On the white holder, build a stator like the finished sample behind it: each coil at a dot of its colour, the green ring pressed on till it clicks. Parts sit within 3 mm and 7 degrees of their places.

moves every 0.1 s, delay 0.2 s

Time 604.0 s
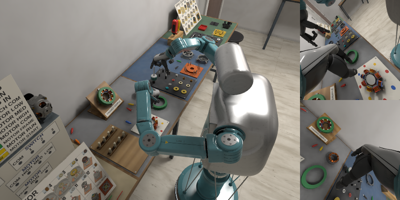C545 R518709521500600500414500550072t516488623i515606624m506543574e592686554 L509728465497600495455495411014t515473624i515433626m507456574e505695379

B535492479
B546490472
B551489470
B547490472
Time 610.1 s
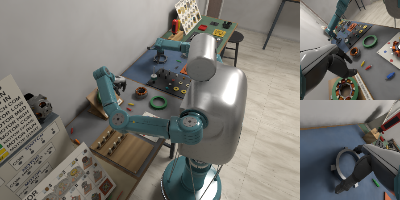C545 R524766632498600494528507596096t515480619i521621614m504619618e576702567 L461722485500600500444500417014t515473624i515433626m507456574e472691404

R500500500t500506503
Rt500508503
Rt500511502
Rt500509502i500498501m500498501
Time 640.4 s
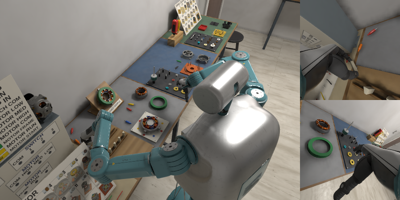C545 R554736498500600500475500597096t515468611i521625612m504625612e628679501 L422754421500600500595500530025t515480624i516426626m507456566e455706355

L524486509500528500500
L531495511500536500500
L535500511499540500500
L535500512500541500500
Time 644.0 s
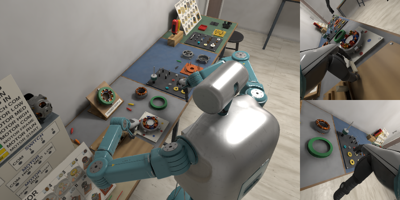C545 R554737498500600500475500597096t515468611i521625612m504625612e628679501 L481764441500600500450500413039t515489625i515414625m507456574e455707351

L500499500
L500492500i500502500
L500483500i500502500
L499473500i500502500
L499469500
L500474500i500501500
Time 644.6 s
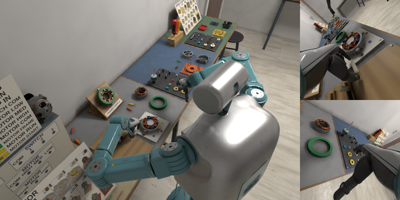C545 R554737498500600500475500597096t515468611i521625612m504625612e628679501 L481760441500600500450500413038t515489625i515416625m507456574e455705351

L501484500
L500492501
hold
L500500500
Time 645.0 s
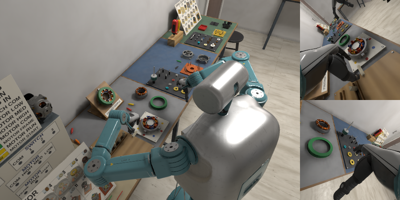C545 R554737498500600500475500597096t515468611i521625612m504625612e628679501 L481750441500600500450500413037t515488625i515417625m507456574e454702351

hold
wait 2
L500496500500495501500t500498500i500503500
L501492500499488504500t500493500i500508500
L501494500498476508500t500489500i500512500
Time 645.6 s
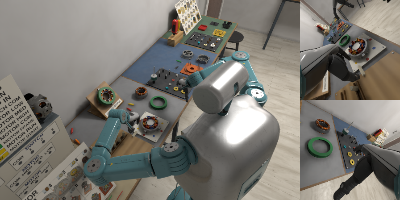C545 R554737498500600500475500597096t515468611i521625612m504625612e628679501 L481749441500600500450500413037t515488625i515417625m507456574e454701351

L502498501497465511500t500489500i500512500
L502499503495459513500t500490500i500510500
L501499505494456513500t500497500i500505500
L500499505492456511500t500496500i500504500
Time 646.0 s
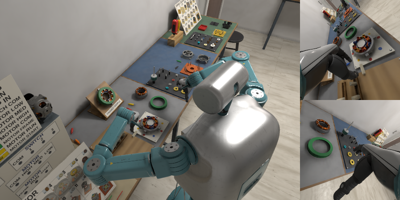C545 R554737498500600500475500597096t515468611i521625612m504625612e628679501 L481747441490599495481493402022t515479625i515428625m507456574e453701353

L500500504490456510500t500498499i500503499e515506557
L500503503487457508500t501493498i501507498m500500498e516496557
L499506504487459506500t500499500i500501500m500500501e516485553
L499513503488465504500t500496500i500503500m499500500e514484541
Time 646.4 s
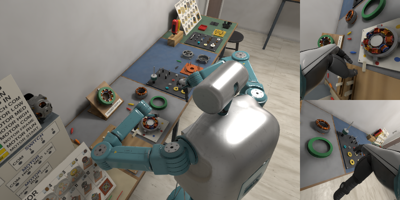C545 R554737498500600500475500597096t515468611i521625612m504625612e628679501 L481747442484595475545484412014t515474625i515434625m507456574e457705373

L499518502491474502500t500494499i500505499m500500497e512489529
L499518501495485501500t500501500i500498500m500500501e507495515
L499514500498494500500i499496501e503498506
Lm500500502
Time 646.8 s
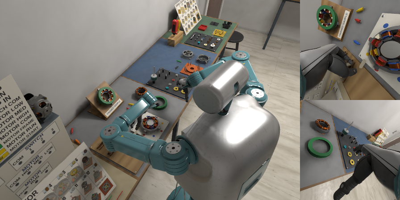C545 R554737498500600500475500597096t515468611i521625612m504625612e628679501 L481752442497589454582476449007t515469624i516439625m506456573e463699390

L500502500m500500501
hold
hold
hold
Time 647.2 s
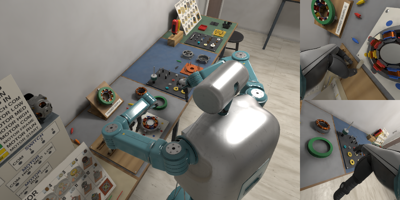C545 R554737498500600500475500597096t515468611i521625612m504625612e628679501 L481755442499588452585476454011t515472624i515435626m507457575e464699392

L500506500500501500500e500497501
L500513500500502500500e499494502
L500517500500502500500e500494503
L500518500500502500500t500497500i501504500e501496503
L500516500500501500500t500495500i501506500e502500503
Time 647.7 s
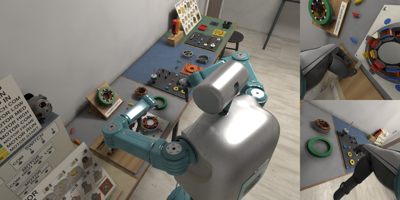C545 R554737498500600500475500597096t515468611i521625612m504625612e628679501 L481759442498588452584476452011t515472624i515435626m507457575e464698392

L500513500
L500507500t500496500i501506500
Lt499497500i500506500
Lt500497500i501506500
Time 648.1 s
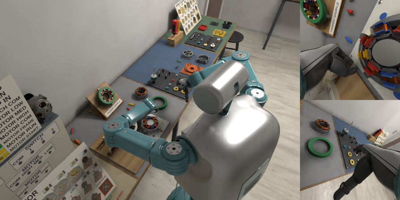C545 R554737498500600500475500597096t515468611i521625612m504625612e628679501 L480765442497588452584476451004t515468624i516441626m507457575e465698393

L500501499t500499500i500503499
Lt501494498i501506497m500500498
Lt501490497i501510496m500500497
Lt501492497i501507497
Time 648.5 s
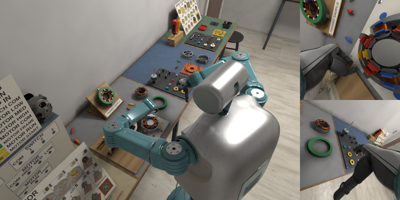C545 R554737498500600500475500597096t515468611i521625612m504625612e628679501 L481765442497588452584476451002t515467625i516444626m507457575e465698393

Lt501496499i501504499m500500497
Lm500500497
Lm500500497
Lm500500497
hold
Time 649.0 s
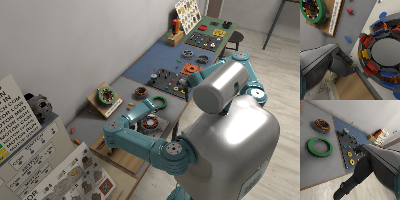C545 R554737498500600500475500597096t515468611i521625612m504625612e628679501 L481765442498588452584476451002t515467624i516444625m507456570e465698393

Lm500500497
hold
hold
L500492500
L500483500
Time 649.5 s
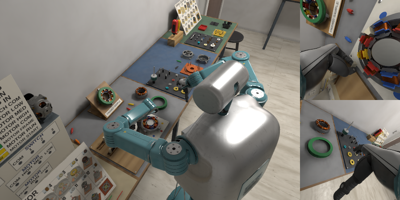C545 R554737498500600500475500597096t515468611i521625612m504625612e628679501 L481765442498588452584476451002t515467624i516444626m507456566e465698393

L500474501e496484501
L500470500501500500500e495479500
L500469498504500498500e492481492
L501472495510499496500e487486481
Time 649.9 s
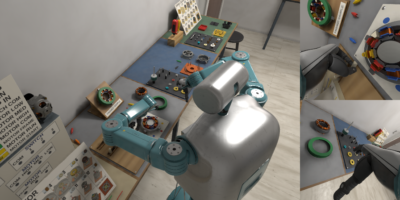C545 R554737498500600500475500597096t515468611i521625612m504625612e628679501 L481757442497588453584476451002t516467624i516444626m507456566e464694393

L502481490517498493500t500494498i500505498m500499500
L502490487524498490500t501493498i501506498m500499499
L501496485527499487500t501491497i501508497m500499498
L501499485527500487500t501491497i501509497
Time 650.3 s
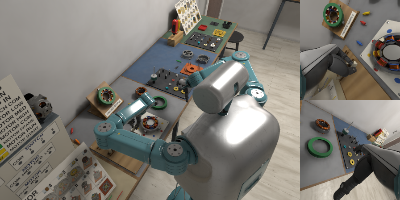C545 R554737498500600500475500597096t515468611i521625612m504625612e628679501 L481747440505595470583479448002t515466624i516444625m507456566e458688385

L502500486527500487500t501490497i501510496m500500498
L503500486527500486500t501489497
L502500486526500485500
L501501486526501485500
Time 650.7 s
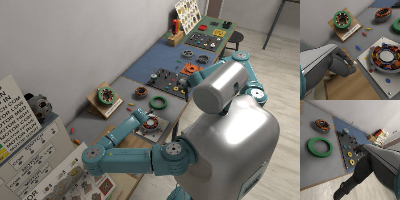C545 R554737498500600500475500597096t515468611i521625612m504625612e628679501 L483747435524597510580486441001t516466624i516444625m507455564e452692358

L501502486527502484500
L502502487526502484500
L501503489521502487500
L501504492517502489500
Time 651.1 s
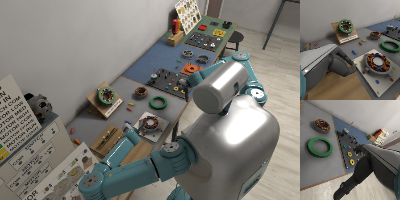C545 R554737498500600500475500597096t515468611i521625612m504625612e628679501 L485746431544578544576493436001t516465624i516444625m507455563e455693330

L501505494515502490500
L501507494513502491500t501495499i501505499
L501512495509502494500t500496499i500504499
L502516497506502496500m500500501e508520495
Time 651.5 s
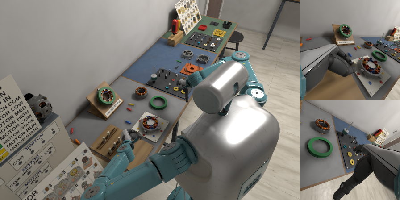C545 R554737498500600500475500597096t515468611i521625612m504625612e628679501 L486747428557557559573497432001t516465624i516444625m507455563e460692319

L501519499505501496500i501505498m500500502
L500523498
L499524499
L499518500
